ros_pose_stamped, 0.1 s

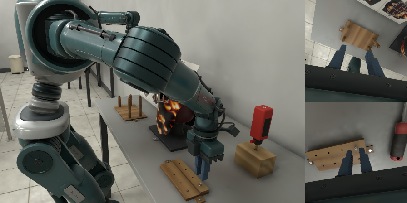R 383 -372 60, 1 0 -100, 10 -99 0, 17. L 345 300 271, 1 0 -100, 30 -95 0, 46. Base. Camera 66 -847 489, 30 89 -35, 95 -32 2
right_pose: {position: {x: 0.3826, y: -0.3719, z: 0.0604}, orientation: {x: 0.999, y: 0.050, z: 0.004, w: 0.002}}
right_gripper: {position: 0.0169}
left_pose: {position: {x: 0.3450, y: 0.2999, z: 0.2711}, orientation: {x: 0.988, y: 0.153, z: 0.004, w: 0.001}}
left_gripper: {position: 0.0464}
base: {forward: 0.0000, left: 0.0000, turn_left: 0.000}

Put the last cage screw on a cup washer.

right_pose: {position: {x: 0.3819, y: -0.3717, z: 0.0451}, orientation: {x: 0.999, y: 0.050, z: 0.003, w: 0.002}}
left_pose: {position: {x: 0.3451, y: 0.2999, z: 0.2712}, orientation: {x: 0.988, y: 0.152, z: 0.004, w: 0.001}}
